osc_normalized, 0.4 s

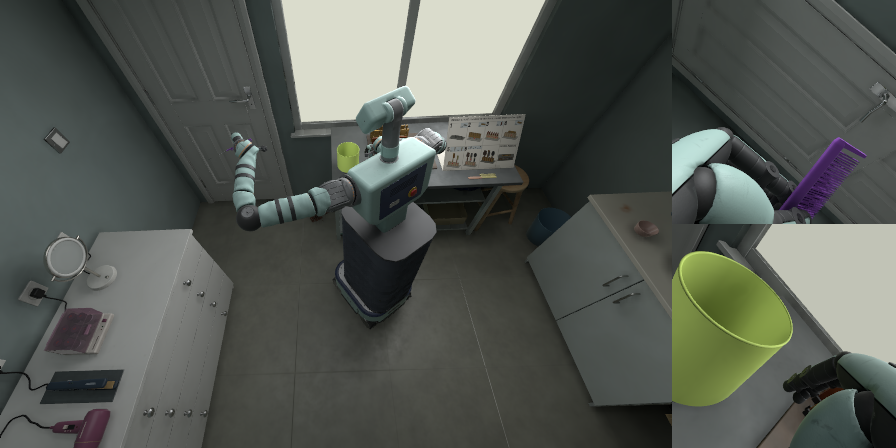R 393 -241 879, 8 4 -100, 93 -36 6, 81, tips 13 -10 104, 18 88 105, 3 88 105. L 564 390 1185, 57 0 -82, -82 1 -57, 0, tips 13 -31 104, 18 -41 105, 3 -42 105. Base. Camera -517 595 1996, 48 -31 -82, -58 -81 -4

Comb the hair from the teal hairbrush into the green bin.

[-0.149, 0.232, -0.110, 0.058, 0.032, -0.341, -1.00, 0.000, 0.000, 0.000, 0.000, 0.000, 0.000, 0.000, 0.000, 0.000, 0.000, 0.000, 0.000, 0.000, 0.000, 0.000, 1.00, 0.000, 0.000, 0.000, 0.000, 0.000, 0.000, 0.000, 0.000, 0.000, 0.000, 0.000, 0.000]
